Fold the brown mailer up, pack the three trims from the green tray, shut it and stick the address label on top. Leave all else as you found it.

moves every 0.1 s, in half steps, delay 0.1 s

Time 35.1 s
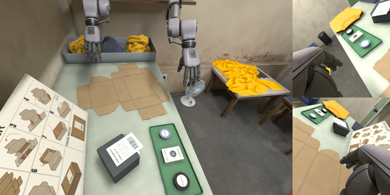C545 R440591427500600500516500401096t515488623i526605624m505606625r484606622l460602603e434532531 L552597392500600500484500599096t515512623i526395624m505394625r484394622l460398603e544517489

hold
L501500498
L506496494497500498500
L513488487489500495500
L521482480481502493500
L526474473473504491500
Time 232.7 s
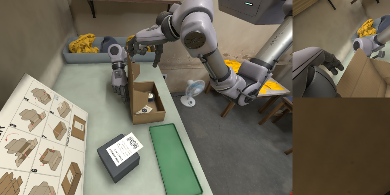C545 R481624381516597484511482402084t515497624i525596625m505596625r489540566l473537560e530552449 L499560365482598510586521453078t515500624i525407625m505407626r489460566l473462560e586572341

L489504498
hold
hold
L502512501500502500500
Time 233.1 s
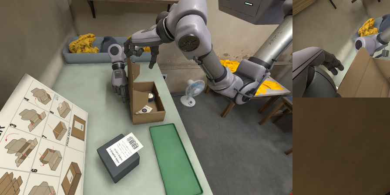C545 R481624381516597484511482402084t515497624i525596625m505596625r489540566l473537560e530552449 L497561364482598510586521453078t515500624i525407625m505407626r489460566l473462560e584572342

L504526500500504500500
L504528500500504500500
L504524500
L511518502
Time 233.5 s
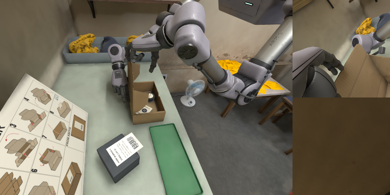C545 R481624381516597484511482402084t515497624i525596625m505596625r489540566l473537560e529552449 L498565365482598511585521451078t515500624i525407625m505407626r489460566l473462560e587573342

L521514504
L532516505
L535518507
L535522507m500501500
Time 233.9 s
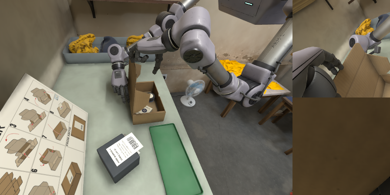C545 R480624381516597484511482402084t515497624i525596625m505596625r489540566l473537560e529552449 L502567365480597511584523451079t515500624i525405625m505406625r489460566l473462560e592575342

L534528506i500503501
L531534507
L529538506i500504501m500503500
L518534504i500505501
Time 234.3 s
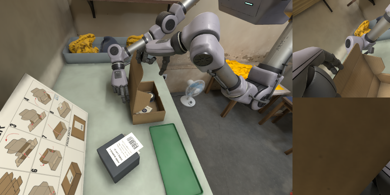C545 R480624381516597484511482402084t515497624i525596625m505596625r489540566l473537560e529552449 L509569366478597512584525452080t515500624i525404625m505405625r489460566l473462560e600576340

hold
L500512500i500504500m500503500
hold
hold
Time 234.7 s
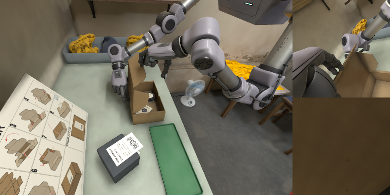C545 R480624381516597484511482402084t515497624i525596625m505596625r489540566l473537560e529552449 L510572367480597512584523451078t515500624i525408625m505407625r489460566l473462560e603577341

hold
Li500499500
L501506498i500498500
L511518502i500497500m500504501
L523534505499498497500i500496500
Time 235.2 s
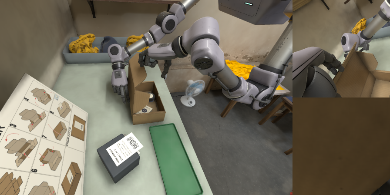C545 R480624381516597484511482402084t515497624i525596625m505596625r489540566l473537560e529552449 L510572367481597511584522451077t515500624i524411626m505405625r489460566l473462560e602577341

L530552504501498503500
L524562503505498508500i501494500m500506501
L504564500507498511500i501493500
L483560497507500511500i501493499m500507501
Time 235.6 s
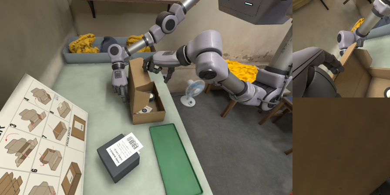C545 R481624381516597484511482402084t515497624i525596625m505596625r489540566l473537560e529552449 L515581368477596513584526452077t515500624i524411626m505404625r489460566l473462560e614579342

L468556495509500512500i501493499
L463552492508500514500i500500499m500505500
L467544492507498511500i500502500m500503500
L472534492505498508500i500503500m500502500
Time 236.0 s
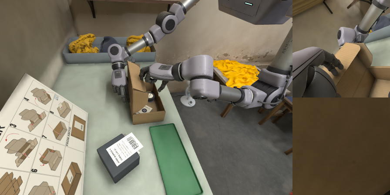C545 R480624381516597484511482402084t515497624i525596625m505596625r489540566l473537560e529552449 L509591367467592519580538454078t515500624i525404625m505409626r489460566l473462560e619580346

L482522496m500500501
Rt500501500 Lm500499500
Lm500497500
Rt499501500 Lm500497500
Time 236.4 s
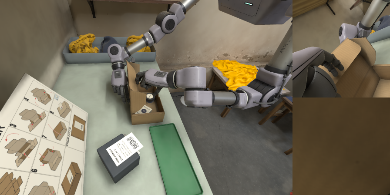C545 R480624381516597484511482402084t515497624i525596625m505596625r489540566l473537560e529552449 L505596366463591521579542455076t515500624i525407625m505411625r489460566l473462560e617581348

Ri500499500 L500500500m500496500
Ri500499500 L510486503496500495500t500504500i500496500m500491500
Ri500499501 L520468505493500489500t500507500i501493500m500486500
L529452506492500483500t500510499i501491500m500482500
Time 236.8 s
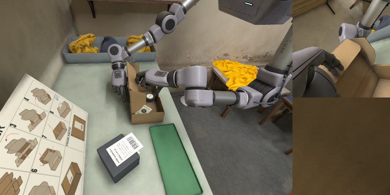C545 R480624381516597484511482402083t514498624i525596625m505596625r489540566l473537560e529552449 L506595367464591520579541455079t515501625i525406625m505408625r489460566l473462560e618581348

Rt501499501 L532442505491500480500i500496500m500485499
L526428504486504477500i500497500m500490499
Rt501500500 L513420501484508472500m500498500
L493430500486508468500m500505501
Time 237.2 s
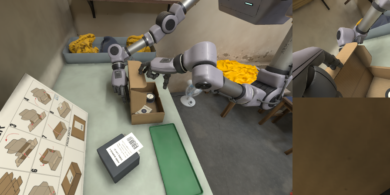C545 R481624381516597484511482402084t515497625i525595626m505596625r489540566l473537560e529552449 L513583368477597513584526452096t515510624i526398625m505389625r489460566l473462560e613579343

L474450501490506466500m500507501
Ri500501500 L458474503497502463500
L445494502500500462500m500503500
L440506503500500462500m500501500
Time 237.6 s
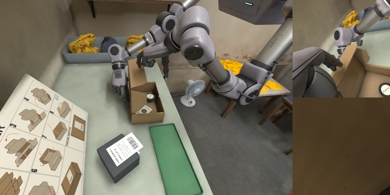C545 R481624381516597484511483402083t515498624i525595626m505596625r489540566l473537560e530552449 L509572367502600507585502447096t515511623i526396625m505395625r489460566l473462560e589575346

L439508505500500462500
L439510505500498465500
L440510503500498465500
L447510503500498469500
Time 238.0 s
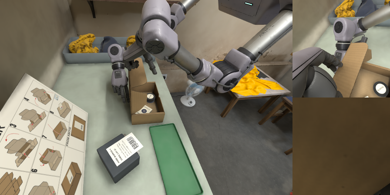C545 R480624381516598484511483402083t515498624i525596626m505596625r489540566l473537560e530552449 L498574368529595507582479448096t515511623i526396625m505395625r489460566l473462560e569565351

L458508503500500477500
L477506503501500487500
hold
hold
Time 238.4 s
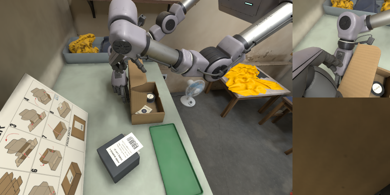C545 R480624381516597484511483402083t515498624i525596626m505596625r489540566l473537560e530552449 L489575369547588508577463447096t515511623i526396625m505395625r489460566l473462560e557555352

hold
L500514500498504499500
L502528501498508499500
R500500500 L508540502
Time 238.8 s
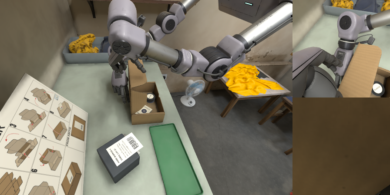C545 R481624381516597484511482402083t515498624i525596626m505596625r489540566l473537560e530552449 L489576369547588507576463447096t515511623i526396625m505395625r489460566l473462560e557555352

L515544502501502503500
L531540503502500513500
L546532505501498522500
L555530506501498526500t500499500
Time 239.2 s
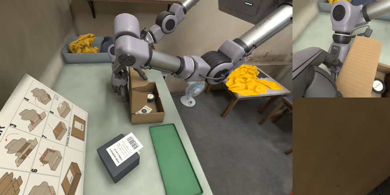C545 R480624381516597484511482402083t515498624i525596626m505596625r489540566l473537560e529552449 L492585369544590506576466445096t515511623i526396625m505395625r489460566l473462560e563561353

L555530506503498530500
L548530506504498533500
L544532505502498532500
L536530506501500529500
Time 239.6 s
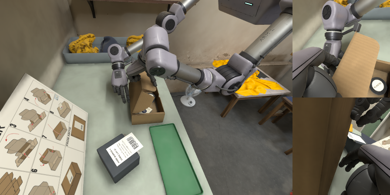C545 R480624381516597484511482402083t515498624i525596626m505596625r489540566l473537560e529552449 L502591370524597508583484446096t515511623i526395625m505395625r489460566l473462560e582573354

L530524504502500524500t500498501
L518514501501500514500
L506506501i500502501
hold
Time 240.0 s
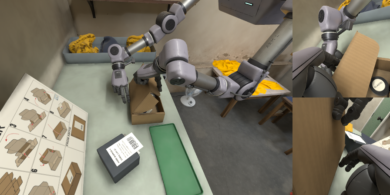C545 R481624381516597484511482402083t515498624i525596626m505596625r489540566l473537560e529552449 L508596371507599508585499447096t515511623i526395624m505395625r489460566l473462560e596579354

hold
hold
L511520502500500512500
L522536502502500524500
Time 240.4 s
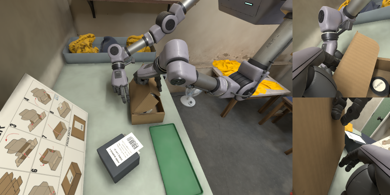C545 R480624381516597484511482402083t515498624i525596626m505596625r489540566l473537560e529552449 L508596371506599508585499447096t515511624i526396625m505395625r489460566l473462560e596579354

L528546503504502528500
L525550501504502528500
L516550500505502522500
L512548500507502516500t499497501
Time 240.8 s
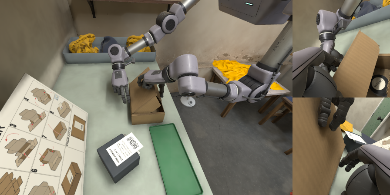C545 R481624381516597484511482402083t515498624i525596626m505596625r489540566l473537560e529552449 L512604372487599510583516446096t515511623i526396625m505395625r489460566l473462560e612582355

L510544499505502510500
L509536501503502507500
L504522500
Li500503501
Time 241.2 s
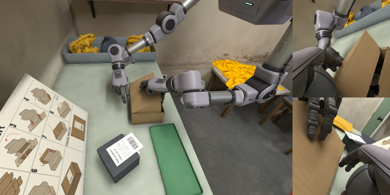C545 R481624381516597484511482402083t515498624i525596626m505596625r489540566l473537560e529552449 L514612372479597515580526446096t515510624i526395625m505395625r489460566l473462560e620582355

hold
hold
hold
L506508501494494491500
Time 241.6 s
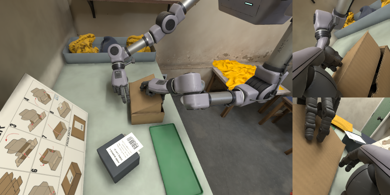C545 R481624381516597484511482402083t515498624i525596626m505596625r489540566l473537560e529552449 L514613372478596515580527446096t515510624i526395625m505395625r489460566l473462560e620582355

L511512502489488484500i500504501
L512512503487484478500
L511510502486484477500t499500500
L510508499485492475500t500502500
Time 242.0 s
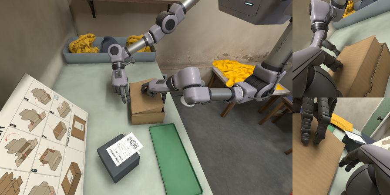C545 R480624381516597484511482402083t515498624i525596626m505596625r489540566l473537560e529552449 L516615372488599507587513452096t515508624i525400626m505395625r489460566l473462560e620582358

L511508497485504475500i500498500
L509508496487516478500i500497499
L511510497488522481500i500498499
L508510498490522485500i500498499m500502500
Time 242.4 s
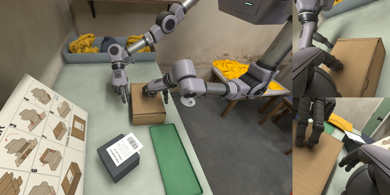C545 R480624381516597484511482402083t515498624i525596626m505596625r489540566l473537560e529552449 L519616371504600497585495447096t514510623i526398626m505394625r489460566l473462560e615582361

L507510500492518486500
Lm500503501
Lm500504502
L508512502499502495500m500505502
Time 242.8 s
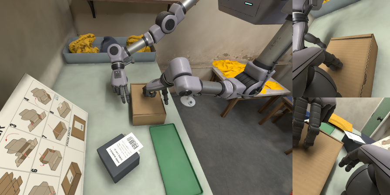C545 R480624381516597484511482402083t515498624i525596626m505596625r489540566l473537560e529552449 L519616371509599492579488440096t515510623i526396625m505393624r489460566l473462560e610582361

hold
R501498503t500502500m500498500 L508508502t500495501i500504501m500506502
R499484509498504499500t500505500i500497499m500495500 L509490501t500492501i499508501m500508501
R497470520496510500500m500495500 L507468500t500489501i499510501m500511501
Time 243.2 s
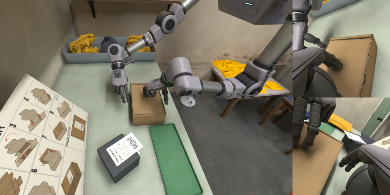C545 R480623381516597484511482402081t515499624i525596626m505595625r489540566l473537560e529552449 L520616371510599492579488440096t515507624i525399625m505394625r489460566l473462560e610582361

R505456534488510500500t500505500i500497500m500495500 L499444490501500503500t500489500i499510500m500511500
R512448545482510503500t500505500i500495500m500495500 L494438475504496509500t500489500i499510500m500510500
R529448555475506503500t500505500i499494500m500495500 L493454449508490517500t500490500i499510500m500510500
R546452563469502505500t500504500m500495500 L494476426513486524500t500490500i499510500m500511500
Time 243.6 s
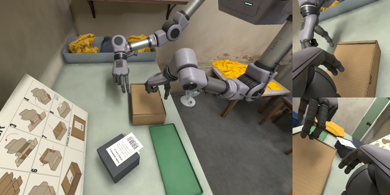C545 R481613389512596473504473404069t515506624i524590625m505588625r489540566l473537560e540564456 L519605367506600494581492441067t515493625i524413626m505409625r489460566l473462560e609582356

R551454566468500506500t500504500i499494500m500495500 L491484415515484530500t500489500i499510500m500511500
R551456566466500505500t500504500i499494500m500495500 L491486415515484530500t500490500i499510500m500511500
R546456563466500505500t500504500i499495500m500495500 L491490415516484531500t500492500i500505500m500511500
R542460558471500506500t500504500i500495500m500495500 L489494414515484533500t500498500i500505500m500505500
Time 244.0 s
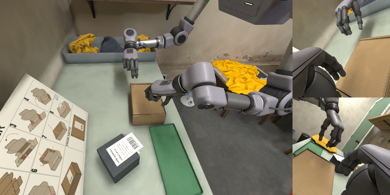C545 R492602402508587451505451413057t516510624i524583625m505582625r489540566l473537560e555575470 L517601350485599504586515451042t515481625i523425626m505423625r489460566l473462560e619577335

R532470543477500503500t499504500i500495500m500495500 L491502415514482532500t500501500i500502500m500501500
R521480531483500501500t499504500i500495500m500495500 L489510414515482533500t501496499i500505499m500502499l500500499
R510490515t500504500i500495500m500495500 L489522414515482533500t500499500i500501500m500502500l500501500
R502498504497500501500t500504500i500495500m500495500 L488532416514482532500t500497500i500502500
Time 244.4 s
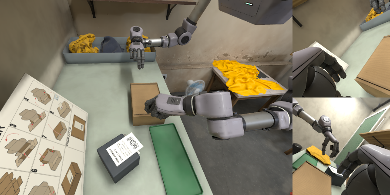C545 R498596410505579439506439421046t515515624i523577625m505575625r489540566l473537560e564579480 L514601332462592513585540464034t515478624i523430625m505428625r489460566l473462559e629570323

Rt500504500i500495500m500495500 L489542414512480531500t499500500i500499500
Rt500504500i500495500m500495500 L492546418510480530500t500499500
Rt500505500i500495500m500495500 L495542436509484524500l500499500
Rt500505500i500495500m500495500 L494530456507488516500
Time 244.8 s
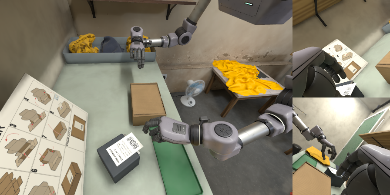C545 R498596410505579438506438422035t515520624i523570625m505569625r489540566l473537560e565579480 L511609315442580515577560479033t515477624i523429625m505429625r489460566l473463560e630572327

Rt500505500i500495500m500495500 L496516476502492508500
Rt500505500i500495500m500495500 Lt500501500
Rt500505500i500495500m500495500
Rt500505500i500495500m500495500
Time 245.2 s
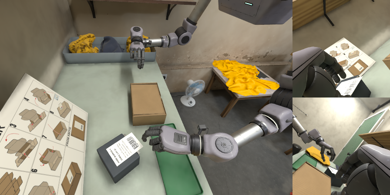C545 R498596410505579438507438422023t515526625i522564625m505563625r489540566l473537560e565579480 L510611311437576515575564483033t515477624i523429625m505429625r489460566l473462560e627574329

Rt500505500i500495500m500495500
Rt500505500i500495500m500495500
Rt500505500i500495500m500495500
Rt500505500i500495500m500495500
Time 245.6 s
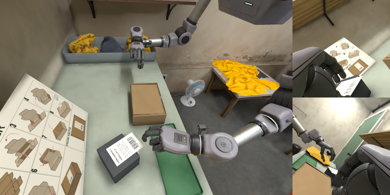C545 R498596410505579438507438422010t515532625i521558625m505556625r489540566l473537560e565579480 L510611311437577514575564483034t515478624i523429625m505429625r489460566l473462560e628574329

Rt500505500i499495500m500495500
Rt500505500i500495500
Rt500506500 L492510502501500503500
Rt500506500 L484524504
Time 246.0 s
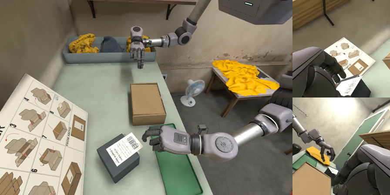C545 R498596410505579438507438422000t515538625i521552626m505551625r489540566l473537560e565579480 L510612311437576514575564483034t515478624i523429625m505429625r489460566l473462560e628574329

R499500502t501507497i500495498m500496498r500500499 L477532507501502505500
Rt502519492i499489496m500491495r500500497l500500498 L474534508501502505500
Rt502516493i499491496m500492496l500500497 L471528508501500505500
Rt501508497i500495498m500498499r500500497 L470520507
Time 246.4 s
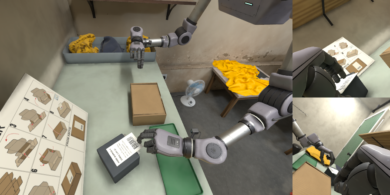C545 R498596410505579439507438422000t515542624i521551626m505548624r489540564l473537559e565579480 L505618312434574516572568483034t515478624i523429625m505429625r489460566l473462560e620576333

Rt500502499i500498499m500501500r500500497l500500497 L470508507
Rr500500497 L470502507
Rr500501497l500501498 L471500506
Rm500499500 L475500506
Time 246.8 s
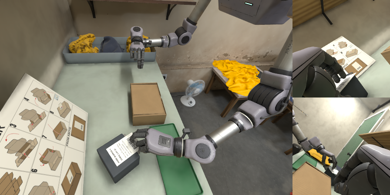C545 R498596410505579439507438422000t515541624i521551625m505549624r489540561l473537555e565579480 L498620314434573516571568484034t515478624i523429625m505429625r489460566l473462560e612577336

Rr500501500 L484498504
L495500501
Rr500500501
hold
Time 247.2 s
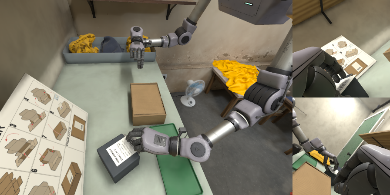C545 R498596410505579439507438422000t515541624i521551625m505549625r488541560l473538554e565579480 L495620315434573516571568484034t515478624i523429625m505429625r489460566l473462560e609577337

Lt500499500i500501500m500501500
Lt500495500i500504500m500505500
Li500505500
Lt500495500i500505500m500505500
Lt500495500i500505500m500505500
Lt500496500i500505500m500505500
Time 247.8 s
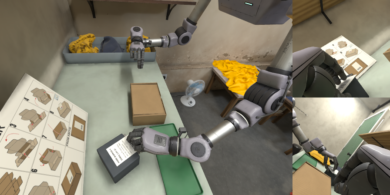C545 R498596410505579438507438422000t515541624i521551625m505549625r488541560l473538554e565579480 L495620315434573516571568484024t515473624i522434625m505434625r489460566l473462560e609577337

Lt500496500i500505500m500505500
Lt500495500i500505500m500505500
Li500505500m500501500
Lt500500499i499505500
